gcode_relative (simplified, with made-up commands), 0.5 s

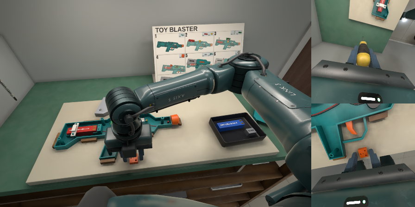R 333 -34 43, 0 1 -100, -21 -98 -1, 36. L 586 277 300, 1 0 -100, -98 21 -1, 29. Base. Head -19 43. Camera 108 -27 460, 69 -24 -68, -33 -95 0

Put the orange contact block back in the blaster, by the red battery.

T1 G91 G1 X0.0 Y-0.1 Z-4.6 A0.0 B0.0 C0.0 S0.0
T2 G91 G1 X0.0 Y0.0 Z0.0 A0.0 B0.0 C0.0 S0.4
